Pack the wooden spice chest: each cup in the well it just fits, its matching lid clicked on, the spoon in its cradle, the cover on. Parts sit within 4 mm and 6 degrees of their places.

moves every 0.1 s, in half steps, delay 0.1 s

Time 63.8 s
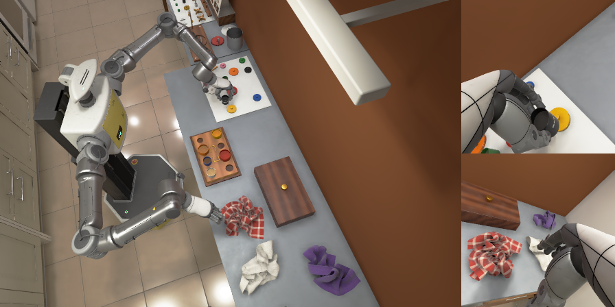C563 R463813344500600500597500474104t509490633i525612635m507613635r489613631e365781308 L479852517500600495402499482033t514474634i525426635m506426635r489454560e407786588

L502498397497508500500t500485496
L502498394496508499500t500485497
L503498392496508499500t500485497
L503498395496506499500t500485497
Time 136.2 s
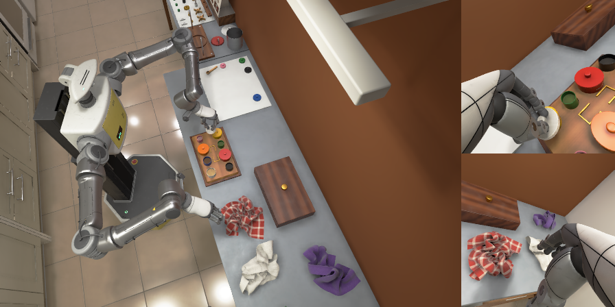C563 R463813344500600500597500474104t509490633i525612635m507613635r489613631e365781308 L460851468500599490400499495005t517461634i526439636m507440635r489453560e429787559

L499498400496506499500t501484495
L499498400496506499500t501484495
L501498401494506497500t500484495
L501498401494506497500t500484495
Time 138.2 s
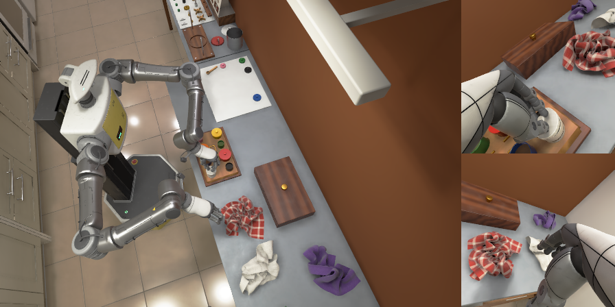C563 R463813344500600500597500474104t509490633i525612635m507613635r489613631e365781308 L462860415500599483400501505005t517460635i526439636m506439636r489453560e438796512

L497502497506500500500t499485495
L497500494513500498500t499484495
L497500492518500498500t499484495
L497502492523500499500t499484495
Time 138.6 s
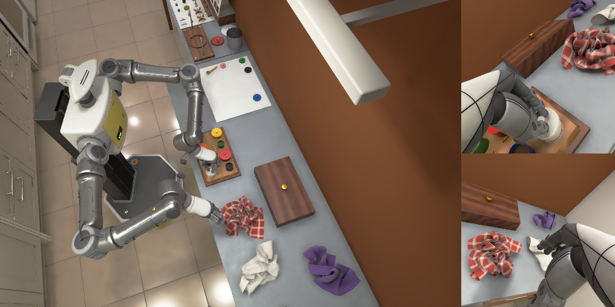C563 R463813344500600500597500474104t509490633i525612635m507613635r489613631e365781308 L462860414501599487400501505005t517461635i526439636m506440636r489453560e438795509

L497502497517500499500t499484495
L499504501510500498500t499485495
L499506504t499484494
L499510504t499484494
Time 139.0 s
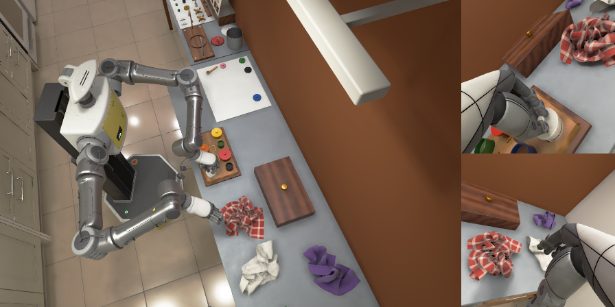C563 R463813344500600500597500474104t509490633i525612635m507613635r489613631e365781308 L462861413501600500400501505005t517461635i526439636m506440636r489453560e437793501

L499516504t499485495
L499518504t498485495
L500518503t502484495m500507496
L500516503t502484495
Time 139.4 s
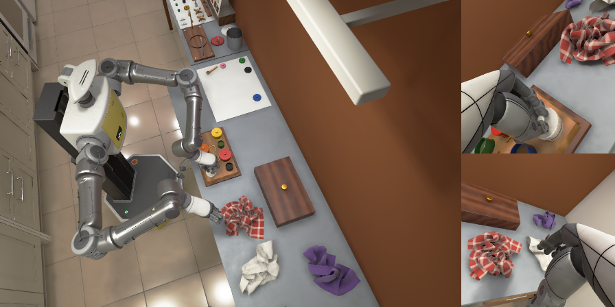C563 R463813344500600500597500474104t509490633i525612635m507613635r489613631e365781308 L461862414502600500400502505005t517460634i526439636m506440636r489453560e437793501

L500508503t502484495
L500500503t502484495
L499498504t502484495
Lt502484495m500507497
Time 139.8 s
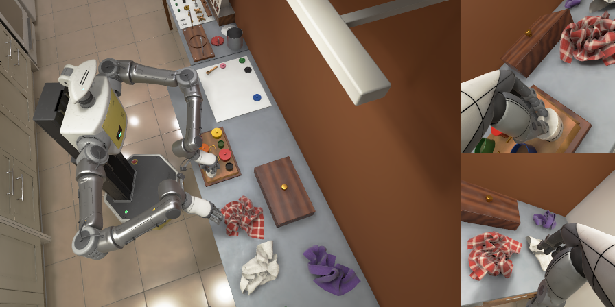C563 R464813344500600500597500474104t509490633i525612635m507613635r489613631e366781308 L462862414501600500400501505005t517461635i526440636m506440635r489453560e437793501

Lt502484495
Lt502484495
Lt502484495
Lt501488496i499506498m500506498
L499498501500498500500t500496499i499502499m500502499
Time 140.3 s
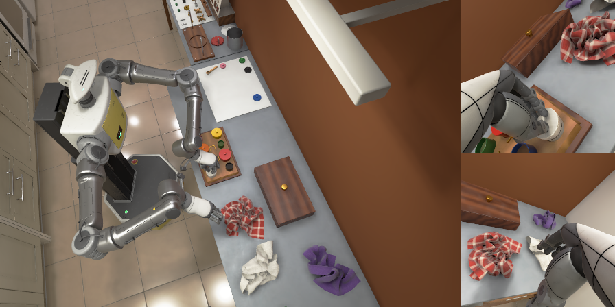C563 R463813344500600500597500474104t509490633i525612635m507613635r489613631e365781308 L462862414501600500400501505005t517460635i526439636m507439635r489453560e437792501

Lt500501500i500499500m500499500
hold
Lt500501500i500499500m500499500
Li500499500m500499500
Lt500503500i500497500m500497500
Lt499507499i500493499m500493499r500501503
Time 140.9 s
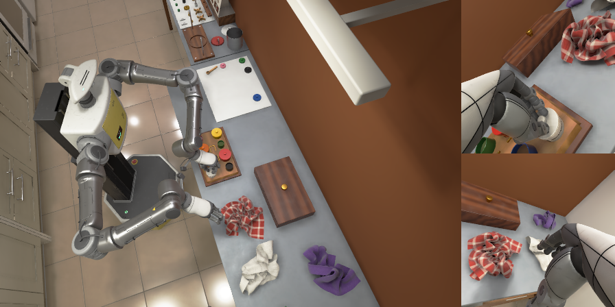C563 R463813344500600500597500474104t509490633i525612635m507613635r489613631e365781308 L462861414501600500400501504009t516462635i526437636m507438636r489453560e437792501

L497496503t499508499i499493499m500491499r500503506
L497474503i499496500m500495500r500503507
L502452510t500501500r500502507
L518452540500498500500m500501500r500501505e506482535
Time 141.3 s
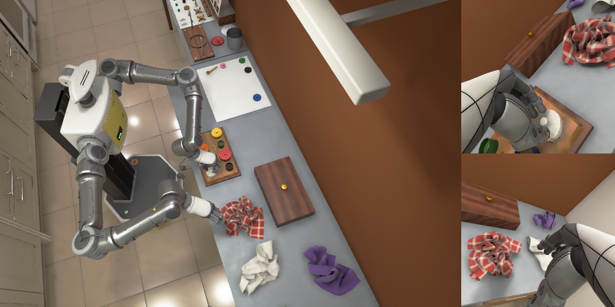C563 R463813344500600500597500474104t509490633i525612635m507613635r489613631e365781308 L462858414501600500400501504024t515470634i525430635m507430635r489456566e437791501

L535462572500496500500m500501500r500500504
L545478590499492501500t500499500
L547494597499492501500
L549500598501492501500
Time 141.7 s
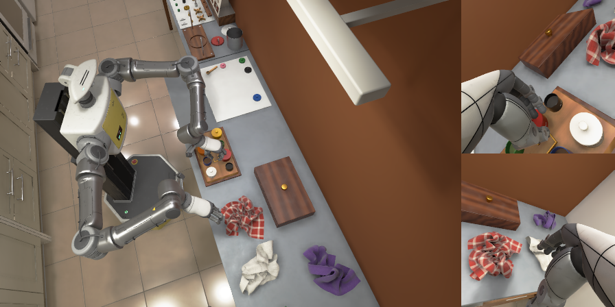C563 R463813344500600500597500474104t509490633i525612635m507613635r489613631e365781308 L470851429501600499400501500022t515468634i525431636m507431635r489456571e438787514

L549498598501490501500
L547498597500490500500
L547498597500492500500e489508574
L549498598500492500500
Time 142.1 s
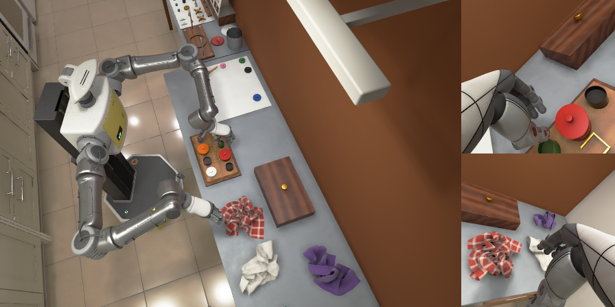C563 R463813344500600500597500474104t509490633i525612635m507613635r489613631e365781308 L481852451501600500400501494022t515468634i525431636m507431635r489456571e437786532

L549498598500490500500
L549498598500490500500
L549498598500492500500
L549498598501492499500
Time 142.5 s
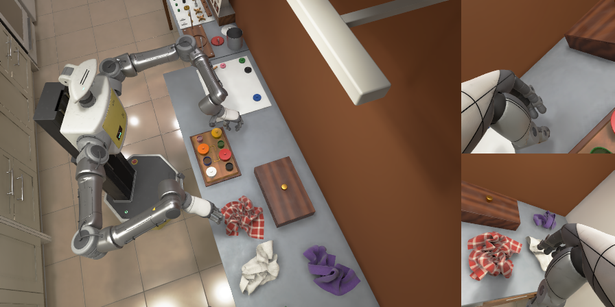C563 R463813344500600500597500474104t509490633i525612635m507613635r489613631e365781308 L492852472500600500401500487022t515468634i525431636m507431635r489456571e433786548

L549498598501490499500
L546498598500490500500
L546498598500492500500
L549498598500492500500
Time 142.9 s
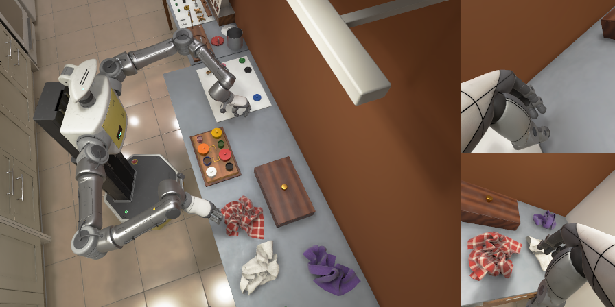C563 R463813344500600500597500474104t509490633i525612635m507613635r489613631e365781308 L502851494500600500402500480022t515468634i525431636m507431635r489456571e429786559

L547498597500490500500
L547498597500490500500
L547498597499492499500
L549498598500492497500
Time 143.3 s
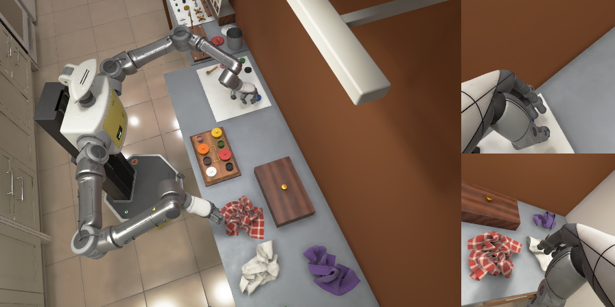C563 R463813344500600500597500474104t509490633i525612635m507613635r489613631e365781308 L513851515499600500404499474022t515468634i525431636m507431635r489456571e425787566

L547502597501490499500
L539516584501492499500
L532530566500494497500
L518540540
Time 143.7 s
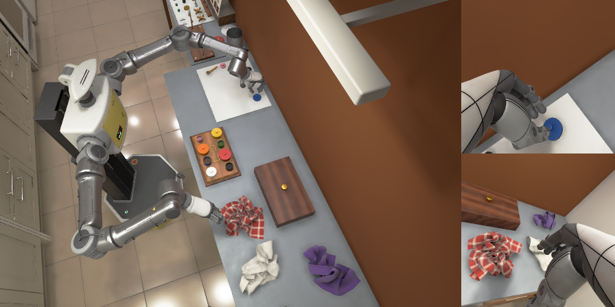C563 R463813344500600500597500474104t509490633i525612635m507613635r489613631e365781308 L523854534499600500405499468022t515468634i525431636m507431635r489456571e423790569

L506542517
L500526503
L497506500
hold
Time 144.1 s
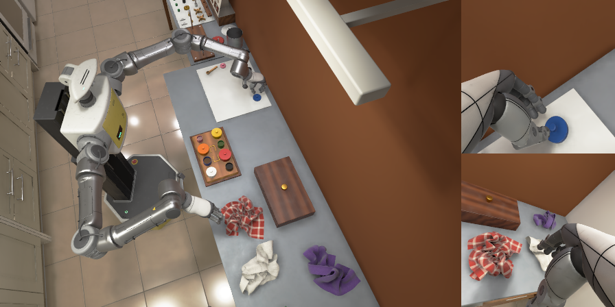C563 R463813344500600500597500474104t509490633i525612635m507613635r489613631e365781308 L525861538500600500406500467022t515468634i525431636m507431635r489456571e424794569

L497498500
hold
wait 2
L497498497
hold
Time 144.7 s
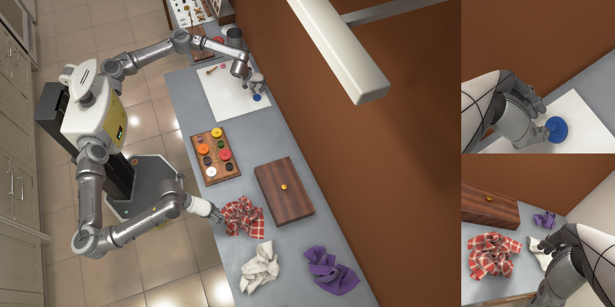C563 R463813344500600500597500474104t509490633i525612635m507613635r489613631e365781308 L525861538500600500406500467022t515468634i525431636m507431635r489456571e424794569

hold
hold
L497514503
L496530504
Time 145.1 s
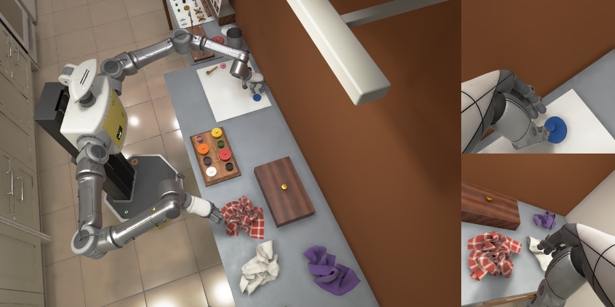C563 R463813344500600500597500474104t509490633i525612635m507613635r489613631e365781308 L525861537500600500406500467022t515468634i525431636m507431635r489456571e424794569

L496538502
L496536502
L497530503
L497520503
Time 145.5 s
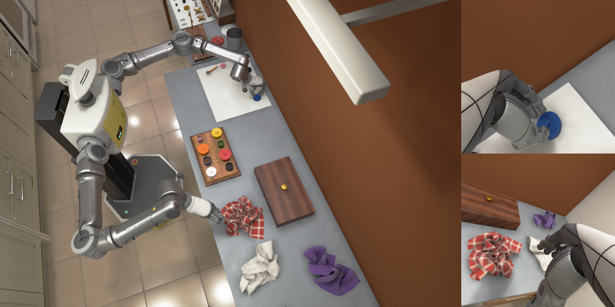C563 R463813344500600500597500474104t509490633i525612635m507613635r489613631e365781308 L525869538500600500406500467022t515468634i525431636m507431635r489456571e424798568

L497510500
hold
hold
hold
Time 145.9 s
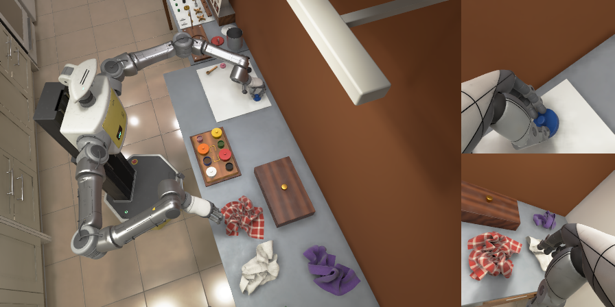C563 R463813344500600500597500474104t509490633i525612635m507613635r489613631e365781308 L525871538500600500406500467021t515468634i525431636m507431635r489456571e424799567

L497500503499498501500t500497500i500504500m500504500
Lt501495500i500506500m500505500
L497502500500498500500m500505500
Lt501496500i500507500m500505500
Lt500501500i500506500m500505500
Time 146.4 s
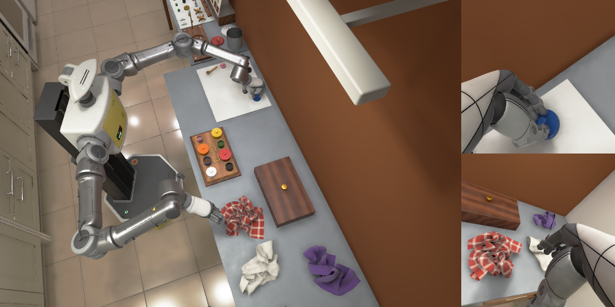C563 R463813344500600500597500474104t509490633i525612635m507613635r489613631e365781308 L525871538500600500406500466014t516465634i525435636m507435635r489456571e424799567

Li500507500m500505500
Li500507499m500505500
Li500502499m500505500
Lt501494499i500503499m500501499
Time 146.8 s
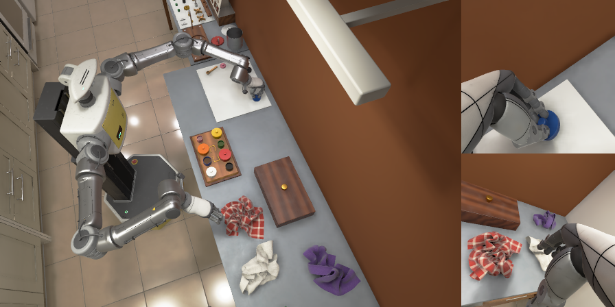C563 R463813344500600500597500474104t509490633i525612635m507613635r489613631e365781308 L525871538500600500406500466009t516467634i526442636m507441636r489456571e424799567

L496498502t501488497i499504498m500502498r500500498
L496478502t502483495i498507497m500504496r500500497
L497454503500502500500t501487496i498507497m500504497r500500497
L494426497t501488497i498508498m499505498r500500497
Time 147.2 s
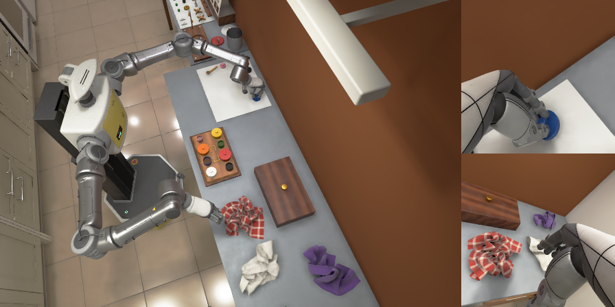C563 R463813344500600500597500474104t509490633i525612635m507613635r489613631e365781308 L525870538500600500406500466006t516464634i526442636m507442635r489456570e424799568

L488410486500502500500t501491498m499504499r500500497
L471426460497504500500t501490497r500500497
L454452434496508502500t501488497i498509497m500504498r500500497
L445476421497510500500t501486496m500505498r500499497
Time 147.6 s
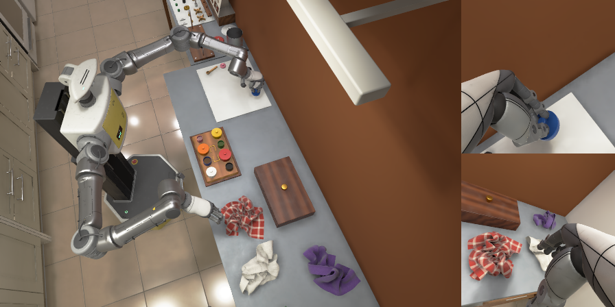C563 R463813344500600500597500474104t509490633i525612635m507613635r489613631e365781308 L522854533500600499405500468006t516464634i526442636m506443635r489456566e423790570

L441492416494510500500t501486495i497509496r500499497
L439498415494510500500t501486496r500499497
L439498415494510500500t501486496
L439500415496508502500t501486496i498510496r500499498
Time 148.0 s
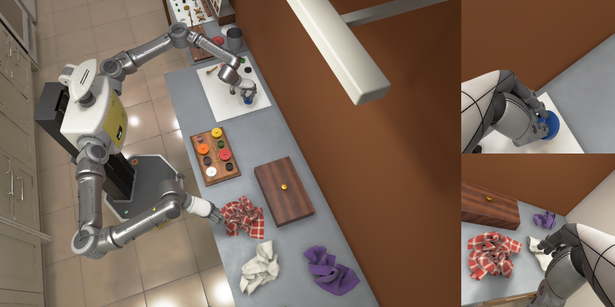C563 R463813344500600500597500474104t509490633i525612635m507613635r489613631e365781308 L510851515501600496403500475005t516463634i526442636m506443635r489455562e422787571

L439500415496508502500t501486495e513510480
L439500415494510500500t501486495r500498499
L441500416494510500500t501486495
L441498416496510502500t501486496
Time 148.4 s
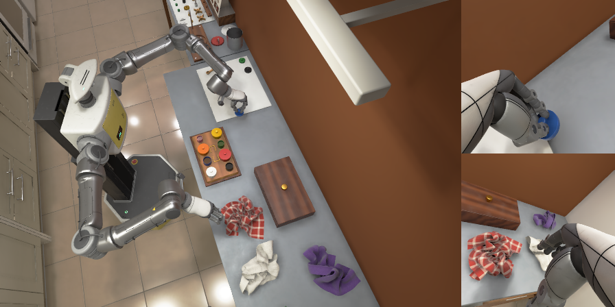C563 R463813344500600500597500474104t509490633i525612635m507613635r489613631e365781308 L497851496501600493402500481005t516463634i527442636m506443635r489454560e424787568

L441498416496510502500t501486496
L441498416494510500500t501486496
L441498416494510500500t501486496m500504498
L441500416494508500500t501486496
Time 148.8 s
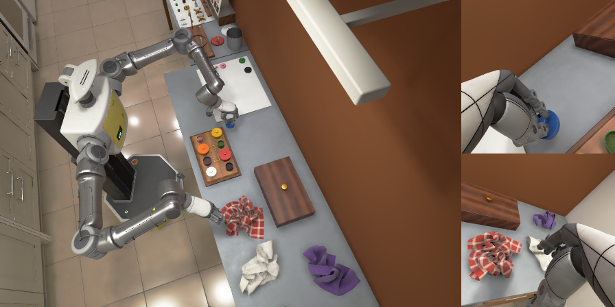C563 R463813344500600500597500474104t509490633i525612635m507613635r489613631e365781308 L485851477501599490401500489005t516463634i527442636m506443635r489453560e428788561

L441500416496508499500t501486496
L441498416496510499500t501486495
L441498416496510502500t501486495
L439498418496510502500t501486495
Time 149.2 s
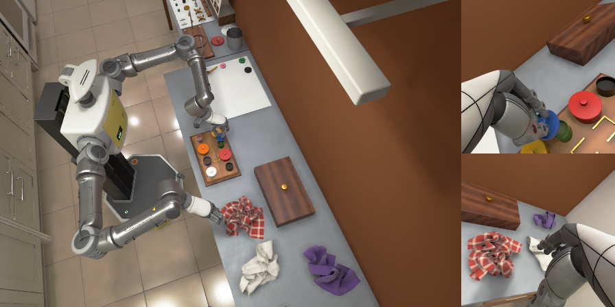C563 R463813344500600500597500474104t509490633i525612635m507613635r489613631e365781308 L472851457501599486400500495005t516463634i527442636m507443635r489453560e433789549

L441498419494510500500t501486496
L445504423494510500500t501486496
L450514430496508499500t501486496
L465526455496506499500t501486496i497510496
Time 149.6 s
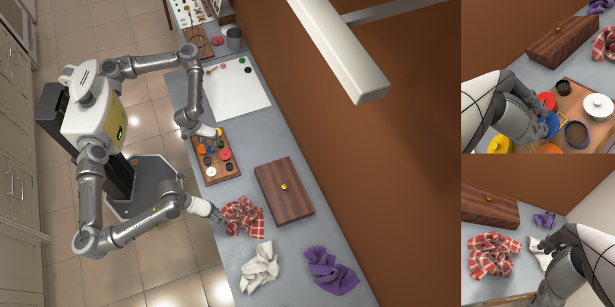C563 R463813344500600500597500474104t509490633i525612635m507613635r489613631e365781308 L460851439499599483400499503005t516463634i527442636m507443635r489453560e437790535

L482532481t501486496
L494522497t501486496
Lt501486495
Lt501486495
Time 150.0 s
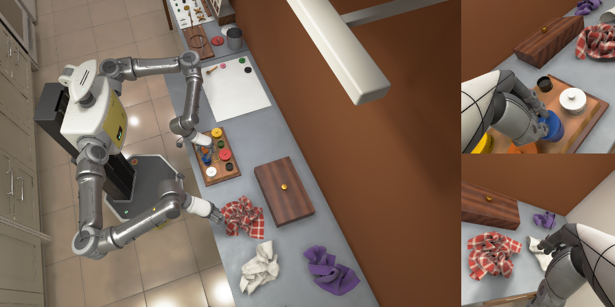C563 R463813344500600500597500474104t509490633i525612635m507613635r489613631e365781308 L456857432499598481400500505005t516463634i527442636m507443635r489453560e438794529

Lt501486495
Lt501486496
Lt501486496
L497498503t501486496
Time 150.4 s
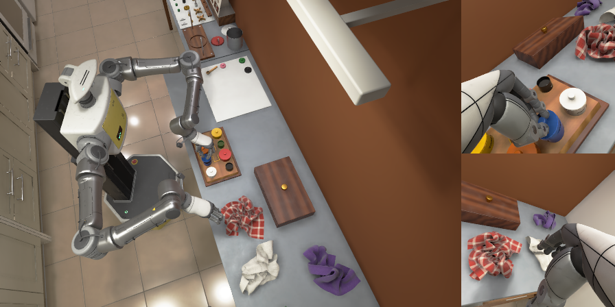C563 R463813344500600500597500474104t509490633i525612635m507613635r489613631e365781308 L456857432499598481400500505005t516463634i527442636m507443635r489453560e438794529

Lt501486495
L497498503t501486495
Lt501486495
Lt501486496
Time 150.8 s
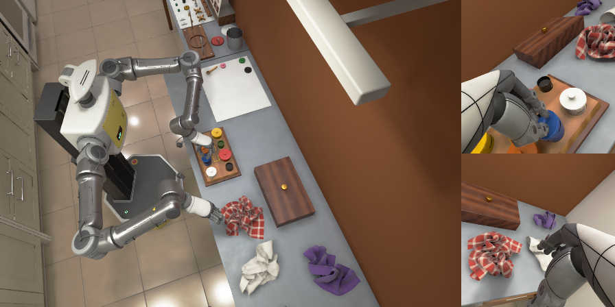C563 R463813344500600500597500474104t509490633i525612635m507613635r489613631e365781308 L456857432499598481400500505005t516463634i527443636m507443635r489453560e438794530

Lt501486496i496511496m500503498
L500502503500498497500t501486496
L503510506497498492500t501486496
L502512504497498492500t501486496
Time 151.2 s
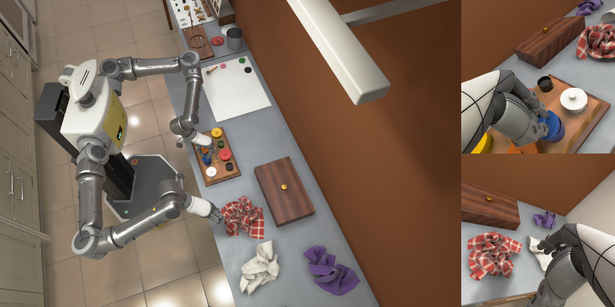C563 R463813344500600500597500474104t509490633i525612635m507613635r489613631e365781308 L456858433501598481400502505005t516464634i526442636m507443635r489453560e438794529

L499508501t501486496
L497506500t501486496
L499504499t501486496
L497502497503500500500t501486496
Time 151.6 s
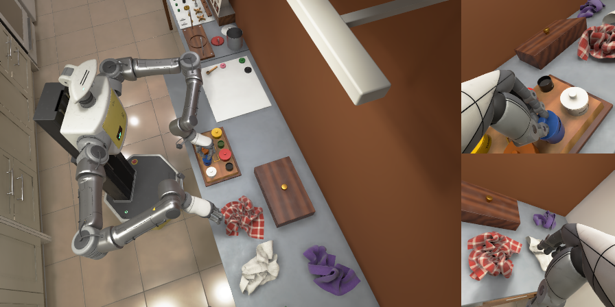C563 R463813344500600500597500474104t509490633i525612635m507613635r489613631e365781308 L457860432503598480400504504005t516464634i526442636m507443635r489453560e438796529

L497500494508500500500t501486496
L498500493515500498500t501486496m500503499
L497502492524500497500t501486495
L498504493524500497500t501486495
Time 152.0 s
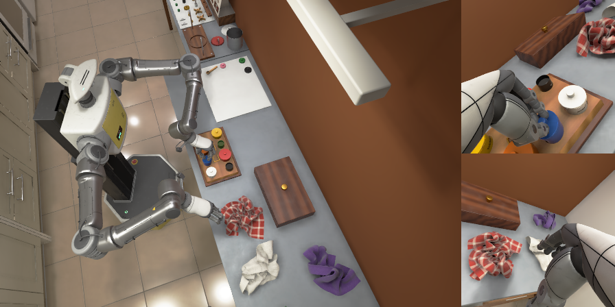C563 R463813344500600500597500474104t509490633i525612635m507613635r489613631e365781308 L456860431504599488400505504005t516463634i526442636m507442635r489453560e438794525

L499508499514500499500t501486495
L499512501506500500500t501486496m499504498
L500516503t500487496
L500520503t500487496m500505497
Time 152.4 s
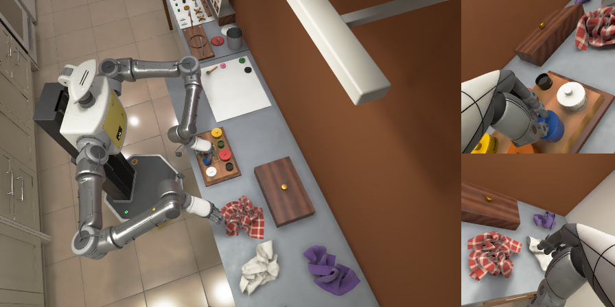C563 R463813344500600500597500474104t509490633i525612635m507613635r489613631e365781308 L456861431504600498400504505005t516463634i526442636m507442635r489453560e439792518

L500516503501500499500t501486496i498509497m500505498
L499518504t501486496
Lt501486496i498509496
L500514503t501486496m500505497
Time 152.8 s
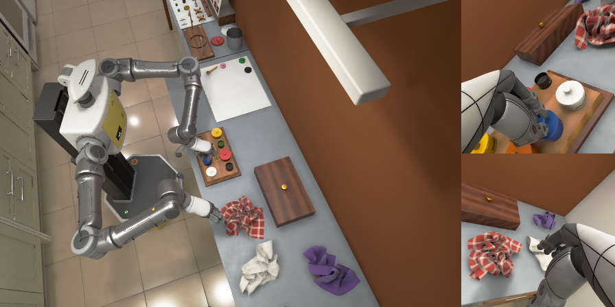C563 R463813344500600500597500474104t509490633i525612635m507613635r489613631e365781308 L456862431504600498400505505005t516463634i526442636m507443635r489453560e439792518

L500504503t501486496
L500500503t501486496
L500498503t501486496
Lt501486496i498509497
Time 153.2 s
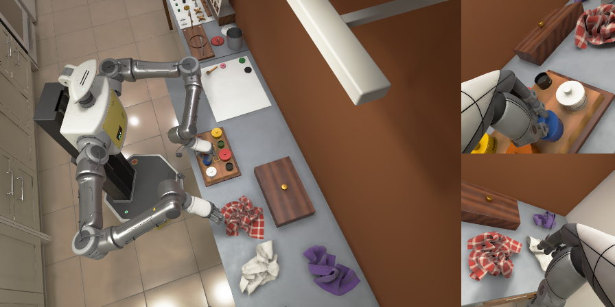C563 R464813344500600500597500474104t509490633i525612635m507613635r489613631e366781308 L456862431504600498400504505005t516463634i526442636m507443635r489453560e439792518

Lt501486496
Lt501487496i498508497m499505498
Lt501494499i499504499m500503499
L497500503500498500500t500501500i499500500m501500500
Li500499500m500499500
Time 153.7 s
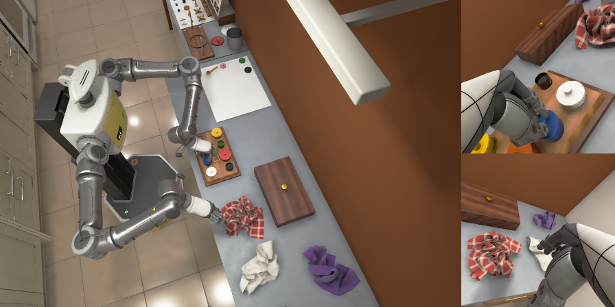C563 R463813344500600500597500474104t509490633i525612635m507613635r489613631e365781308 L456862431504600498400504505005t516464634i527442636m507442635r489453560e439792518

L499500501t500501500
Lt500501500i500499500m500499500
Lt500501500m500498500
Lt499505500i500494500m500494500
Lt499508500i500487500m500488500r500502505
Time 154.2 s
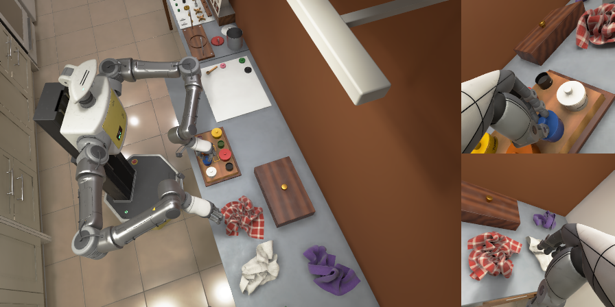C563 R463813344500600500597500474104t509490633i525612635m507613635r489613631e365781308 L457862431504600498400504504009t516465634i527440637m507441635r489453560e439792518

L497486503t499509500i499489499m500491500
L497464503t499508500i499494499m500495500r500501506e500488503
L505452524t500501500i499500499r500501506
L518456557500496500500t500497500i500502500r500501505
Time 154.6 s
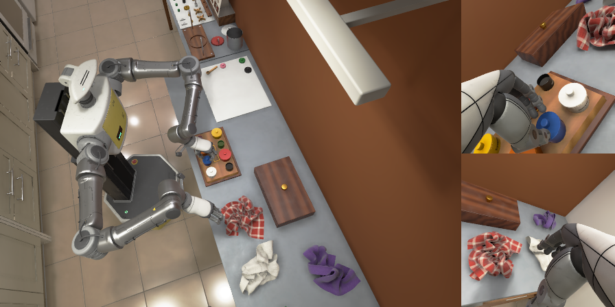C563 R463813344500600500597500474104t509490633i525612635m507613635r489613631e365781308 L457860431504600499400504504027t515472634i526429636m507430635r489455564e439790518

L527470584500490500500t501495500r500502504
L532484596499488501500t501495500
L533496600499488501500
L533498600501488501500r500500501
